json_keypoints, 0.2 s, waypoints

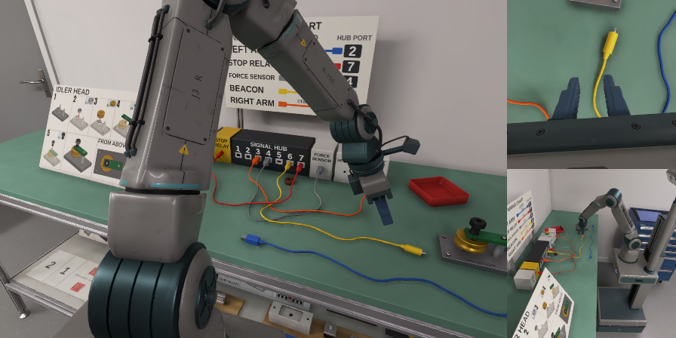R 467 -279 75, 8 -41 -91, -98 -18 -1, 29. Base. Camera -127 -187 468, 84 30 -46, 32 -95 -2
{"arm": {"points": [457.8, -229.5, 183.9, 491.4, -274.2, 75.0, 443.5, -282.9, 74.7]}, "base": [0.0, 0.0, 0.000]}

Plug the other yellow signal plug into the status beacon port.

{"arm": {"points": [449.8, -242.9, 183.8, 479.3, -290.5, 74.9, 430.9, -294.9, 74.6]}}
